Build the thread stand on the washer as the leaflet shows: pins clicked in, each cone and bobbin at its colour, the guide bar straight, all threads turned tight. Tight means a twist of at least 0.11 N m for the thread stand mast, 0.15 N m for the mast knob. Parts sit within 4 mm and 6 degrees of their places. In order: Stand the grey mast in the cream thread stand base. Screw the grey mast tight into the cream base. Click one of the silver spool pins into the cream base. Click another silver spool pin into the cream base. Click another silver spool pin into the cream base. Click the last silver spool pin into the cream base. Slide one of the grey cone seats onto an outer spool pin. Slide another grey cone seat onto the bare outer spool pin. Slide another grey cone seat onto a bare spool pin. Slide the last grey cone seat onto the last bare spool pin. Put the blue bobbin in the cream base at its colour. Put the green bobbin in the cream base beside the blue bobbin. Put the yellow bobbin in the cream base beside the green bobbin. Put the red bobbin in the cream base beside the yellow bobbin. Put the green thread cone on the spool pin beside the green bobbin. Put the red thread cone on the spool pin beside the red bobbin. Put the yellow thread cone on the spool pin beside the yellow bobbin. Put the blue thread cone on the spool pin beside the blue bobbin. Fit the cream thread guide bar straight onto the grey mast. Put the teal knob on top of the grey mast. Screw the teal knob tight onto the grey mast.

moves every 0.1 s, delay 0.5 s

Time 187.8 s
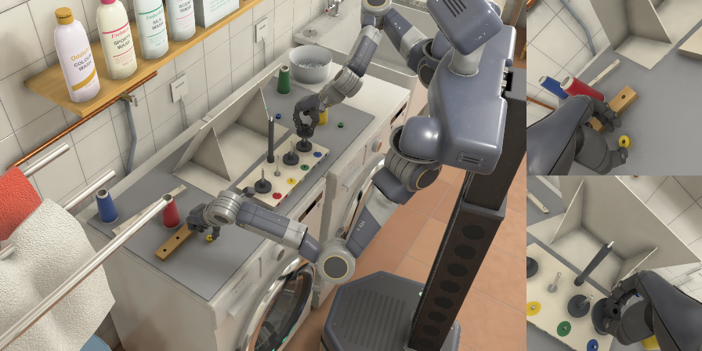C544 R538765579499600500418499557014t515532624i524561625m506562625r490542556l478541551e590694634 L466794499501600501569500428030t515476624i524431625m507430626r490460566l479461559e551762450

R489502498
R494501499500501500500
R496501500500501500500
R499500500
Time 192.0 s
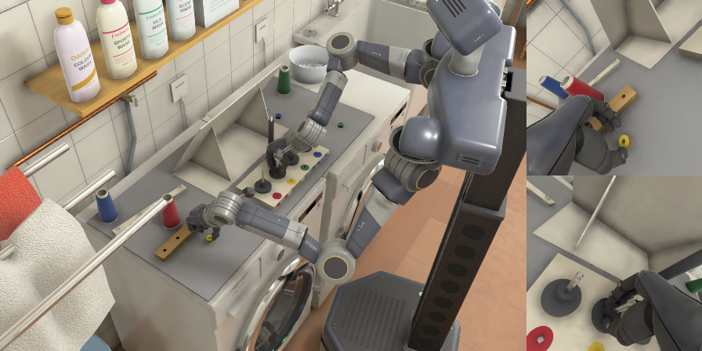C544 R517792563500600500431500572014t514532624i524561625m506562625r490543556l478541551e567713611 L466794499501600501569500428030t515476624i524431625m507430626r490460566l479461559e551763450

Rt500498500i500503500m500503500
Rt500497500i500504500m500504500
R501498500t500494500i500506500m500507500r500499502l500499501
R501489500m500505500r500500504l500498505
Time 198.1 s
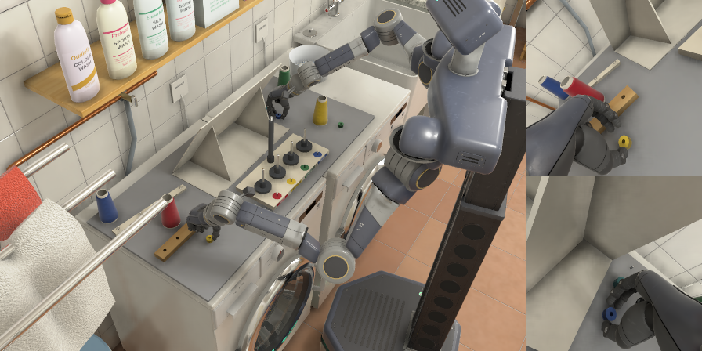C544 R519800644501600499419501559023t515528624i524565625m506566625r490540566l479539560e609711644 L466794499501600501569500428030t515476624i524431625m507430626r490460566l479461559e551763450

Rt500503499i499499499m500499499r500500499l500500499
R501499499t501509497i499498498m500498498r500500497l500500498
R502494499t501515496i499497498m500497498l501500497
R503489497500501500500t501512497r500500497
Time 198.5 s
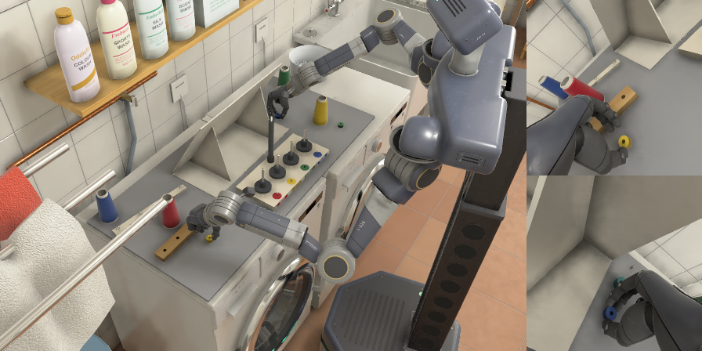C544 R519800644501600499419501559016t515530624i524561625m506562625r490540566l479539560e609710644 L466794499501600501569500428030t515476624i524431625m507430626r490460566l479461559e551763450

R508487490500505500500i499495499m500495498r500500497l501501497
R514487483500510500500t501509498r500500497
R522487475500515500500i499494498r500500497l500500498e503497501
R528488467500519500500r500500497l500500498e499497500
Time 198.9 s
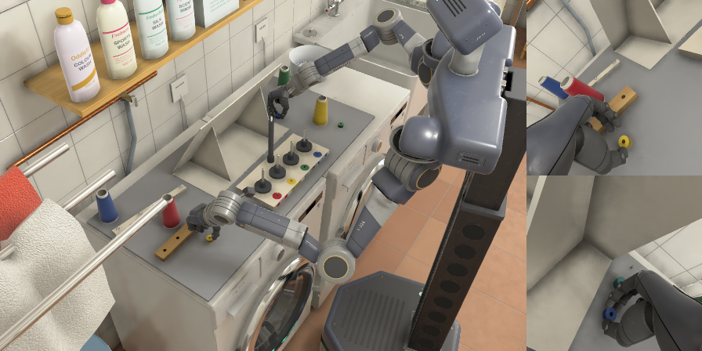C544 R519800644501600499419501559014t515531624i524559625m506560625r490540565l478539559e609710644 L466794499501600501569500428030t515476624i524431625m507430626r490460566l479461559e551763450

R530488464500521501500e494501498
R531490463500522500500r500501498l500501498e490504497
R531491462500522499500
R531493461500521499500
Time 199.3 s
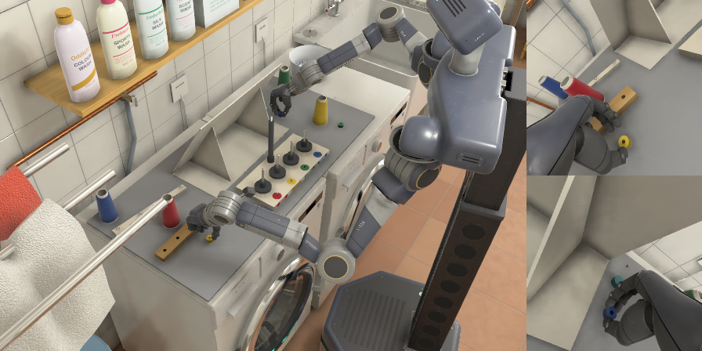C544 R523795640500600499424501565013t516533624i524560625m506561625r490540561l479540555e611708645 L466794499501600501569500428030t515476624i524431625m507430626r490460566l479461559e551763450

R528495458500521499500t501510497i499496499r499501499l500501499e475515490
R524498456500520499500
R519500454500519499500
R514502455500517499500i499495498r500501499e461519474
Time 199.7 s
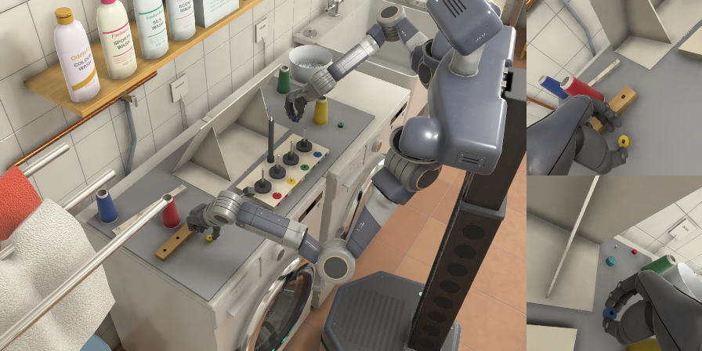C544 R535790626499600500448500585013t515532624i524559625m506560625r491540558l479540553e610708644 L466794499501600501569500428030t515476624i524431625m507430626r490460566l479461559e551763450

R509504463500513499500e464505476
R505504472500509499500e471498480
R503502482499506499500e481496486
R502501489499503500500e488496490
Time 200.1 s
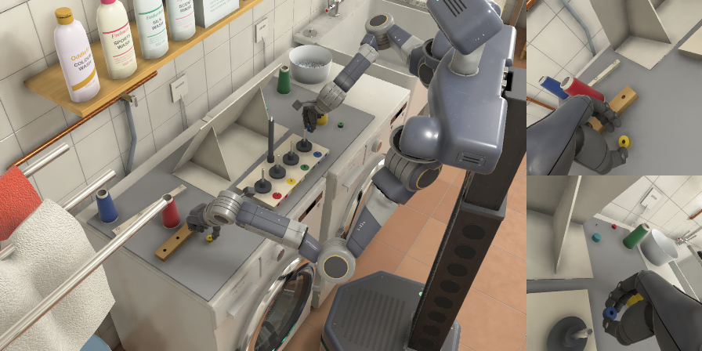C544 R547787608499600500477500597013t515532624i524560625m506560625r490541557l478541552e600715640 L466794499501600501569500428030t515476624i524431625m507430626r490460566l479461559e551762450

R501501493500502500500
R501501495
hold
hold
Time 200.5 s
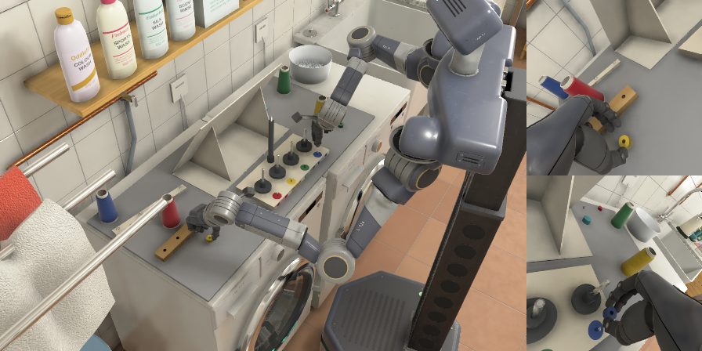C544 R551788592499600501498499600013t515532624i524559625m506560625r490542556l478542551e586719630 L466794499501600501569500428030t515476624i524431625m507430626r490460566l479461559e551763450

hold
hold
hold
R501500500499500500500
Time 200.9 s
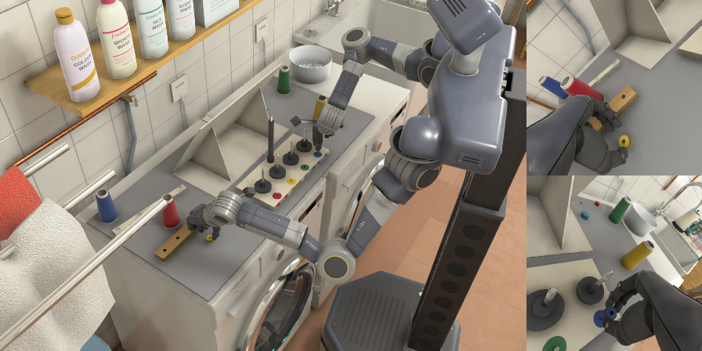C544 R551789588499600501502499600013t515532624i524559625m506560625r490542556l478542551e582719627 L466794499501600501569500428030t515476624i524431625m507430626r490460566l479461559e551762450

R502502501
R502503501
R501504500
R501505500
R501506500
R501505500
R501505500
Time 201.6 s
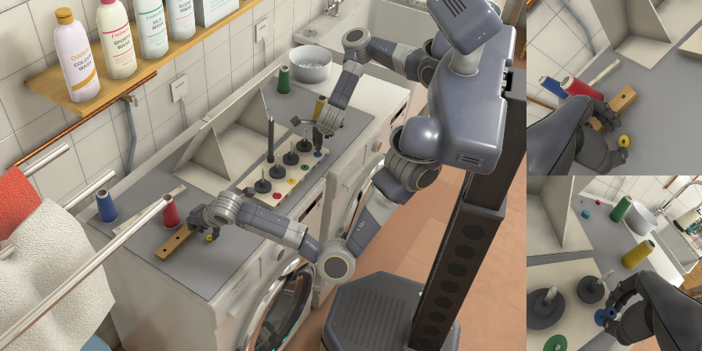C544 R552789588500600500502500600013t515532624i524559625m506560625r490542556l478542551e582719627 L466794499501600501569500428030t515476624i524431625m507430626r490460566l479461559e551763450

R501505500
R501505500
R501505500
R502505500
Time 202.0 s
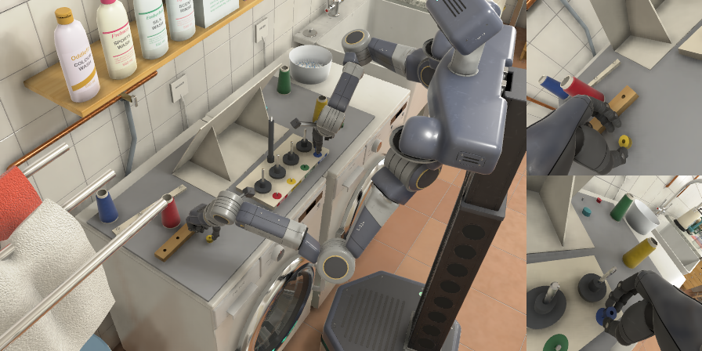C544 R552792588500600500501500600013t515532624i524559625m506560625r490542556l478542551e582720627 L466794499501600501569500428030t515476624i524431625m507430626r490460566l479461559e551763450

R502504500
hold
hold
R501500500500502500500t500508498i499497500m500496499
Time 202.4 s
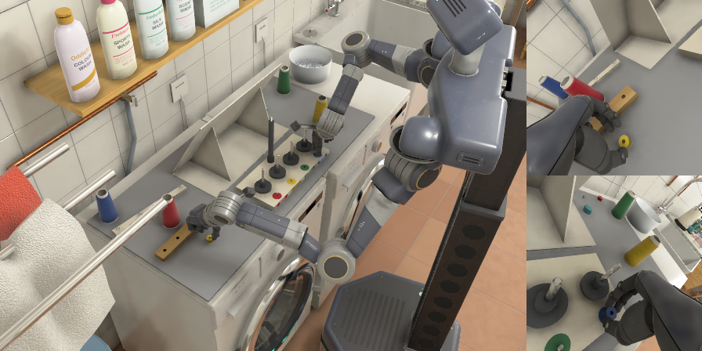C544 R552794588500600500502500600013t515532624i524559625m506560625r490542556l478542551e582722627 L466794499501600501569500428030t515476624i524431625m507430626r490460566l479461559e551762450

R501500500500503500500t500503500i500499500m500499500
Rt500499500i500501500m500501500
Rt500498500i500502500m500502500
Rt500497500i500503500m500503500
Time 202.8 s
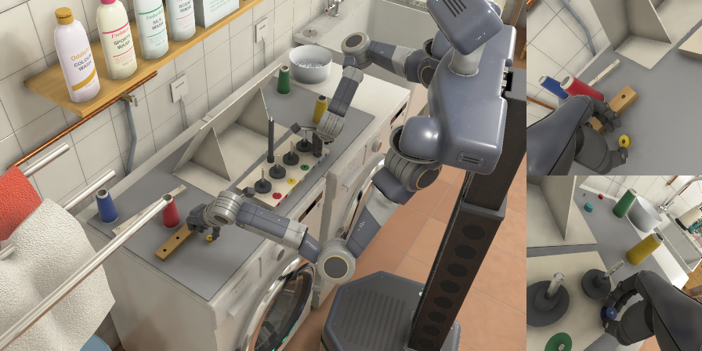C544 R552796588500600500501500600013t515532624i524559625m506560625r490542556l478542551e582723626 L466794499501600501569500428030t515476624i524431625m507430626r490460566l479461559e551762450

R501499501
R501491501
R501483501i500502500m500502500r500499502l500499501e500489504
R505484507500499500500t500499500i500502500r500500504e505488508
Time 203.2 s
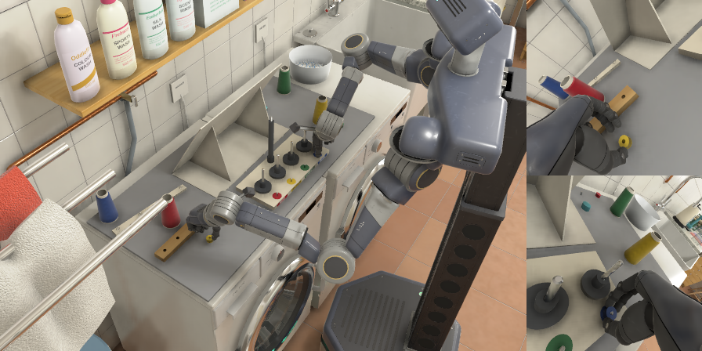C544 R552795588500600500504500600015t515531624i524561625m506562625r490542556l478542551e582723626 L466794499501600501569500428030t515476624i524431625m507430626r490460566l479461559e551762450

R511489515500497500500i500502500r500499503l501498505e513488514
R520493528500495500500t500499500r500499506l500500504e527485524
R527496539500492500500i500501500l500499503e541480531
R531500545500491500500r500499505l500500502e551477532
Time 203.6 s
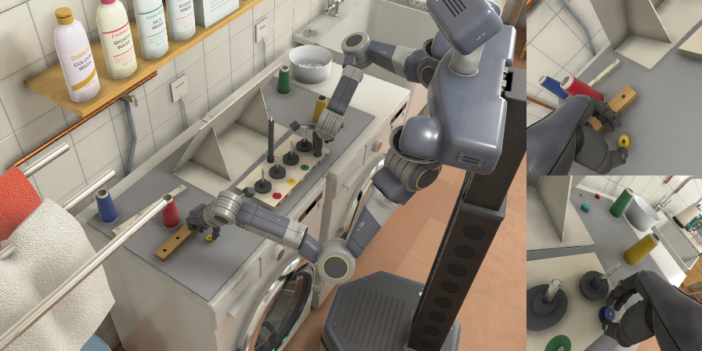C544 R552793588500600500504500600020t515529624i524563625m506564625r490542556l478542551e583722627 L466794499501600501569500428030t515476624i524431625m507430626r490460566l479461559e551763450

R532503547500492500500r500500502e555474527
R530506548500492499500r500500502l501500502e558472522
R527508547500491499500e557475514
R521509540500492500500e546479507
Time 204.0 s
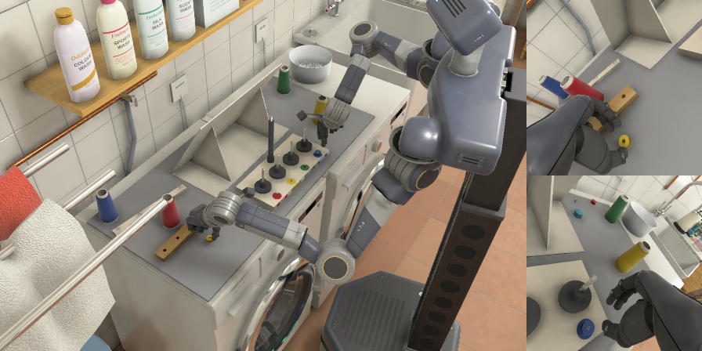C544 R558789597500600500498500600023t515528624i524565625m506566625r490541562l478540556e589716633 L466794499501600501569500428030t515476624i524431625m507430626r490460566l479461559e551763450

R515508531500494500500l500500501e532485502
R509505521501496500500e520491501
R505502511e509496500
R502501505
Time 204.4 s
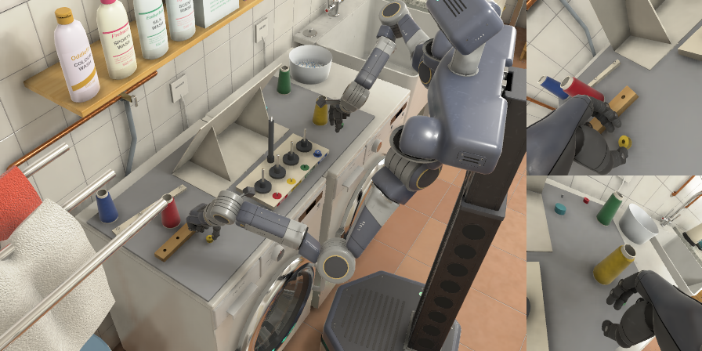C544 R571791618501600499484501599023t515528624i524566625m506566625r490540566l479540558e613705645 L466794499501600501569500428030t515476624i524431625m507430626r490460566l479461559e551763450

R501500501500500501500
hold
R501499499500500500500
hold
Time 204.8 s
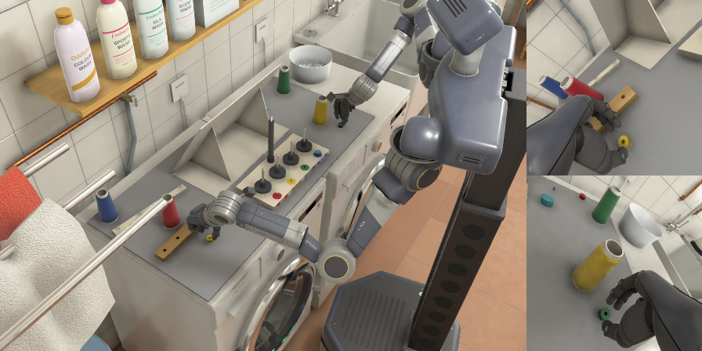C544 R576794631501600500476501597023t515528624i524566625m506566625r490540566l479539559e629698647 L466794499501600501569500428030t515476624i524431625m507430626r490460566l479461559e551763450

hold
R500505500t500497500i500503500m500503500
R499511499e500517501
R499512499e503521501
R501510499e504517501
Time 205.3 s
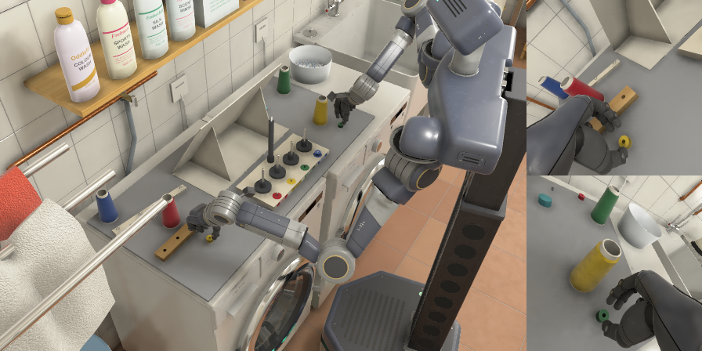C544 R577794631500600500476501597023t515528624i524566625m506566625r490540566l479539559e631698647 L466794499501600501569500428030t515476624i524431625m507430626r490460566l479461559e551763450

R501506500e501511499
hold
hold
hold
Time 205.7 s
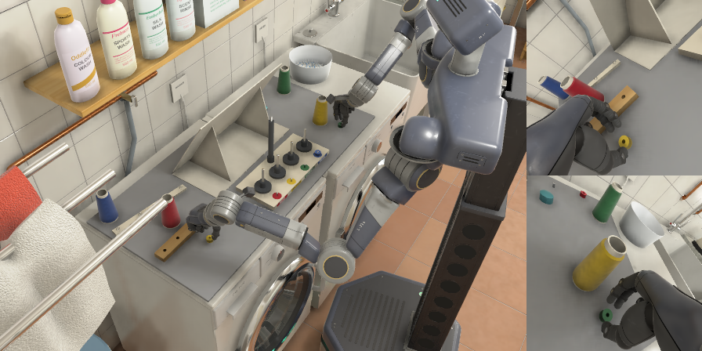C544 R576797631500600499476501597028t515525624i524568625m506568625r490540566l479539559e631701648 L466794499501600501569500428030t515476624i524431625m507430626r490460566l479461559e551763450

R501500499t500504500i500496500m500496500
R502501499t500505500m500495500
Ri500495500m500495500
Rt500504500i500495500m500495500
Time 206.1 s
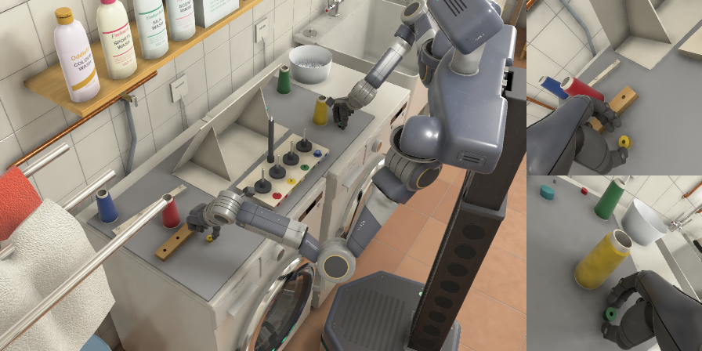C544 R576800631501600500476500597029t515525624i524569625m506569625r490540566l479539559e632706648 L466794499501600501569500428030t515476624i524431625m507430626r490460566l479461559e551762450

Rt500503500i500495500m500495500
Rt500503500i500495500m500495500
Rt500499500i500499500m500499500
Rt501505498i499498499m500498498r500500499
Rt501511497i499497499m500496498r500500497l500500498
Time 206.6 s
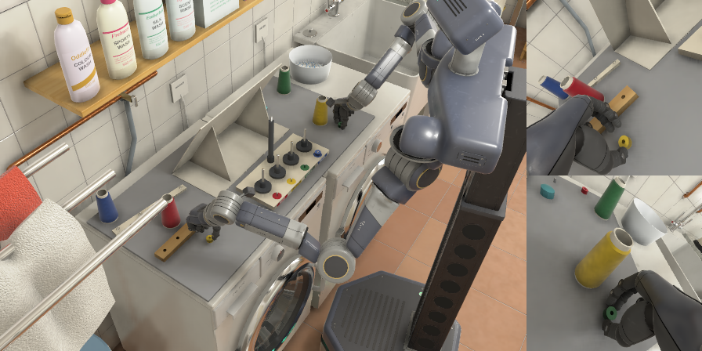C544 R576800631500600500476500597020t515529624i524565625m506564625r490540566l479539559e632706648 L466794499501600501569500428030t515476624i524431625m507430626r490460566l479461559e551762450

R501498499t501514496i499495498m500495497
R500493498t501512497r500500497l501500497
R499488495501501500500i499493498m499494498r500500497
R495486485501503501500r500500497l501501498
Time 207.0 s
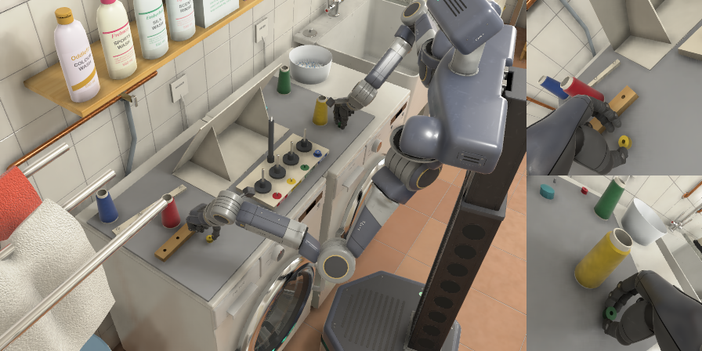C544 R576800631500600500476500597016t515530625i524560626m506561626r490540566l479539559e632706648 L466794499501600501569500428030t515476624i524431625m507430626r490460566l479461559e551762450

R490485473500504501500r500500497l500500498e474508498
R484485460500506500500e457515496
R479485451500507500500r500501497l500500498e445524490
R477487448500507500500e441528483
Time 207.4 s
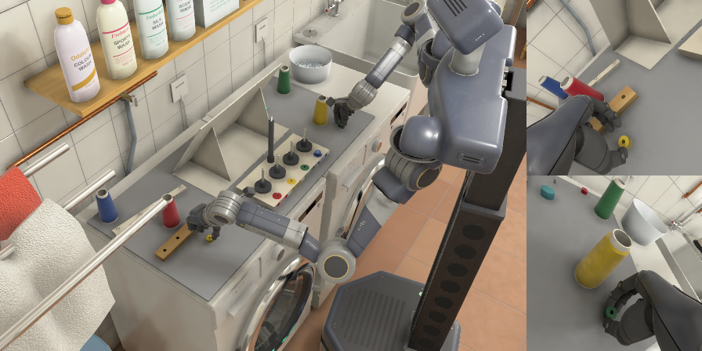C544 R576799631500600500476501597013t515532624i524561625m507560625r490540563l479540557e632705648 L466794499501600501569500428030t515476624i524431625m507430626r490460566l479461559e551762450

R475489448500507500500e440528475
R473491449500506500500r499501498l500501498e436512468
R470495451500505500500e434493461
R467498453500505500500e439484456
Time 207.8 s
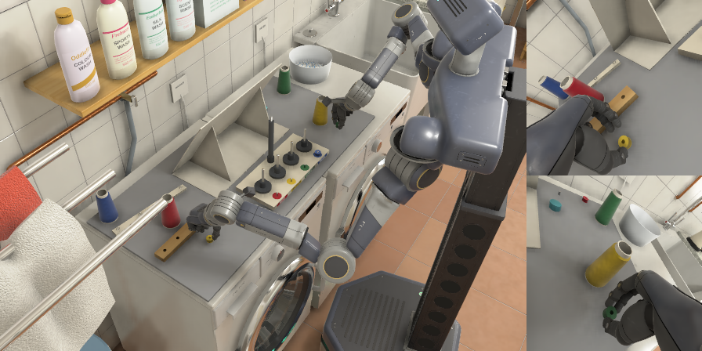C544 R572792620499600500482500598013t515532624i524560625m506560625r490540560l479540554e621709647 L466794499501600501569500428030t515476624i524431625m507430626r490460566l479461559e551763450

R466501455499505500500r500502499l500501499e451490455
R470502463499504500500e467502462
R477503473e479506471
R485503483500501501500
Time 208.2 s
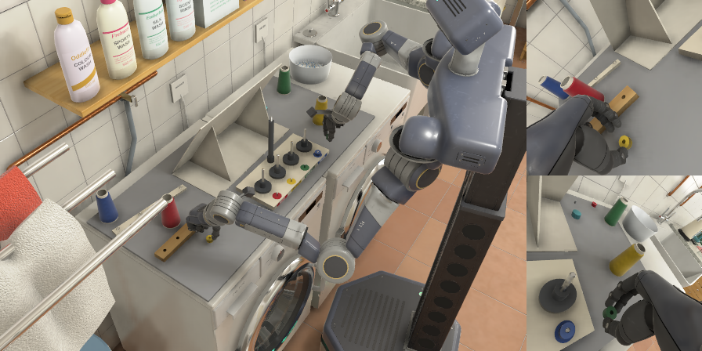C544 R560787597500600500493500600013t515532624i524560625m506560625r490541557l479540552e594718636 L466794499501600501569500428030t515476624i524431625m507430626r490460566l479461559e551762450

R491502490
R495501495
R497500497499500500500
hold
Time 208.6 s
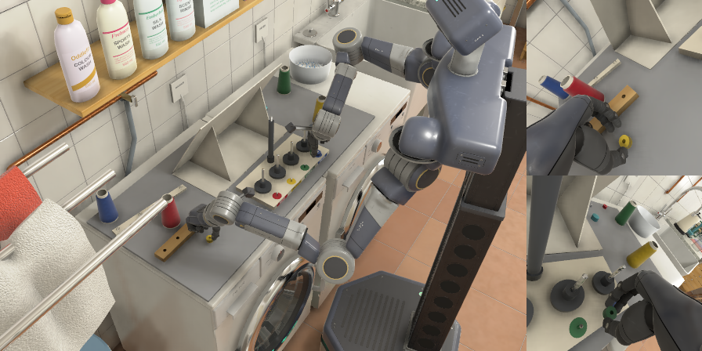C544 R545787577500600501500499600013t515532624i524560625m506560625r490543556l478542551e572715617 L466794499501600501569500428030t515476624i524431625m507430626r490460566l479461559e551763450

hold
R502500501500500501500
Rt500512497
hold
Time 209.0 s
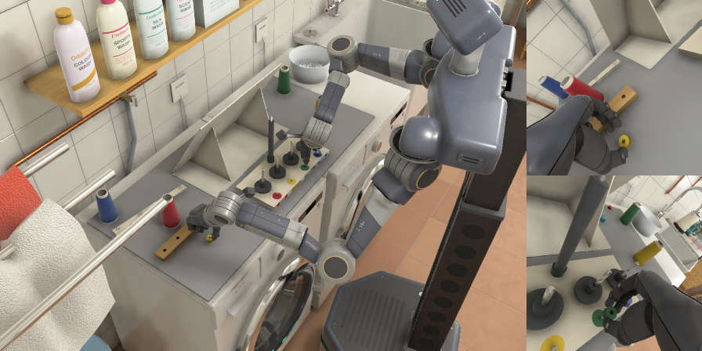C544 R540789572500600501501499600013t515532624i524560625m506560625r490543556l478542551e568717611 L466794499501600501569500428030t515476624i524431625m507430626r490460566l479461559e551763450

hold
hold
hold
hold
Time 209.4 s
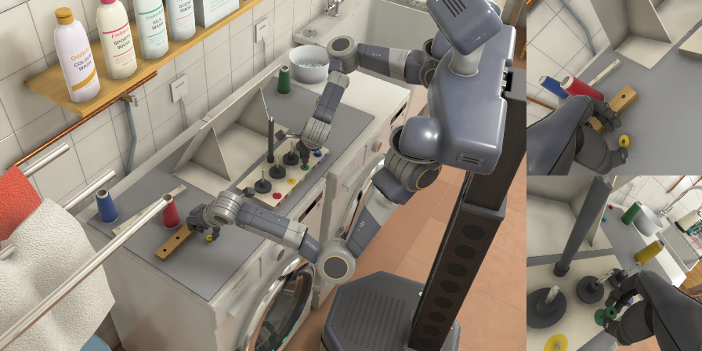C544 R540789571500600500502500600013t515532624i524560625m506560625r490543556l478542551e568717611 L466794499501600501569500428030t515476624i524431625m507430626r490460566l479461559e551763450

hold
R502500501
R502502501500500499500
R502504501
R501505501
R501505501
R502505500
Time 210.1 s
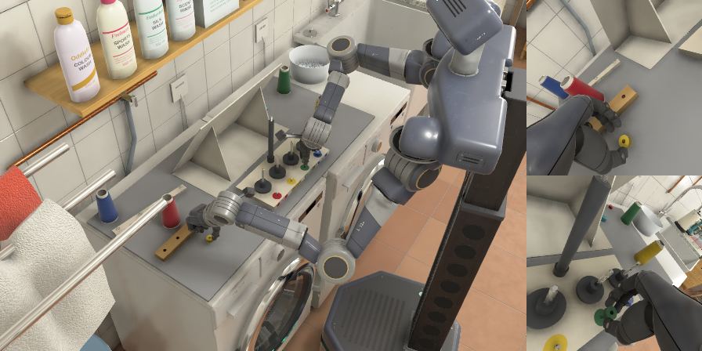C544 R540789571499600500502500600013t515532624i524560625m506560625r490543556l478542551e568717611 L466794499501600501569500428030t515476624i524431625m507430626r490460566l479461559e551762450

R502505500
R501505501
R501505501
R501505500
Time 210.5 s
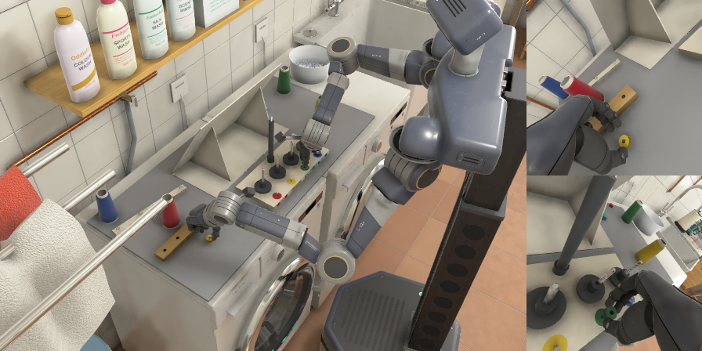C544 R540791572500600500502500600013t515532624i524560625m506560625r490543556l478542551e568718611 L466794499501600501569500428030t515476624i524431625m507430626r490460566l479461559e551762450

R501505500
R502505501
R502504501
hold
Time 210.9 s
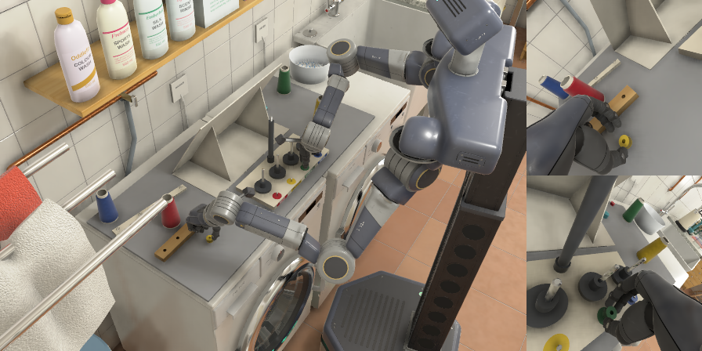C544 R540793572500600500502500600013t515532624i524560625m506560625r490543556l478542551e568719611 L466794499501600501569500428030t515476624i524431625m507430626r490460566l479461559e551762450

hold
R501500501
hold
hold
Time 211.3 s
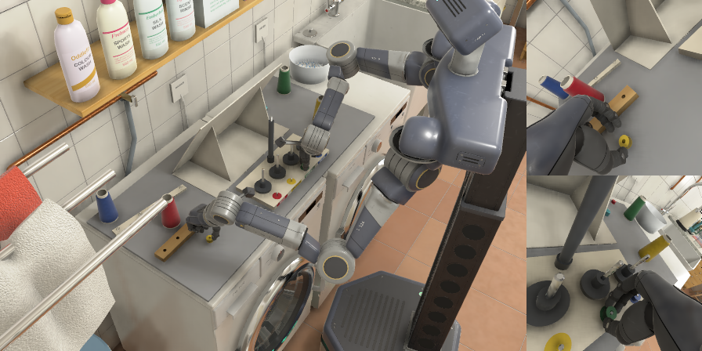C544 R540796572500600500502500600013t514532624i524560625m506560625r490543556l478542551e569721610 L466794499501600501569500428030t515476624i524431625m507430626r490460566l479461559e551762450

hold
Rm500496498
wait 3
R501500501500502500500t501508497i499495498m500497499 L501504500499500501500i500499500m500501499
R501501501500503500500t500502500i500499500m500499500 L502509500t500496500i499501500m499503499r500500499
Rt500499500i500501500m500501500 L502511500499499501500t500499501i500501501m499500500r499500500
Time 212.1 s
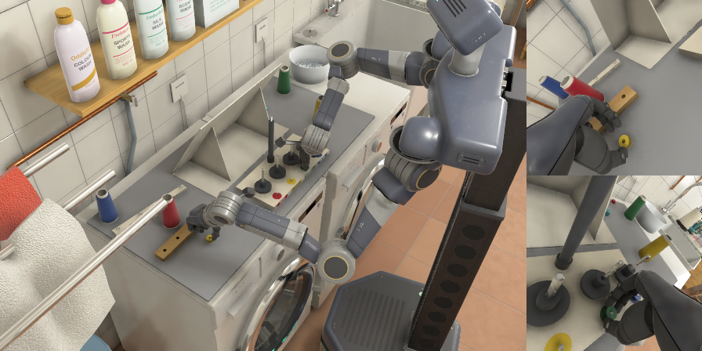C544 R540796572500600500502500600013t514532624i524560625m506560625r490543556l478542551e569721610 L466794499501600501569500428030t515476624i524431625m507430626r490460566l479461559e551762450

Rt500498500i500503500m500502500 L501510500t500496499i500502500m500502499r500500499
Rt500497500i500504500m500504500 L501506500500500500500t500501500i500501500m500499500r500500501
Rt500496500i500504500m500504500 Li500499500
R502496500 L501499501i500499500
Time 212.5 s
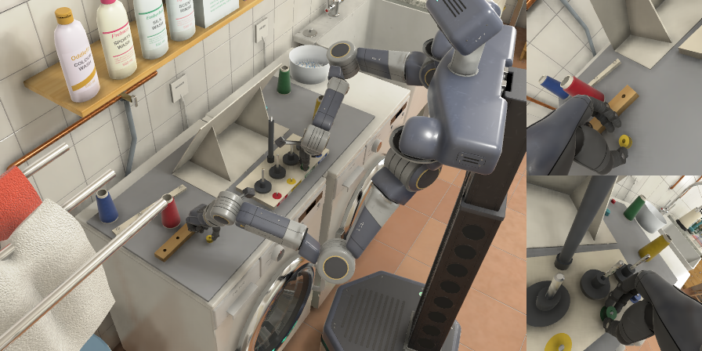C544 R540796572500600500503500600013t514532624i524560625m506560625r490543556l478542551e569721610 L466795499500600500569500428030t515476624i524430625m507431625r490460566l479461559e551763450

R502492500t501496500
R501490500t501499500i500501500m500501500r500498502l500499502
R501490500r500499504l500499503
R501493501r500498507l501498506
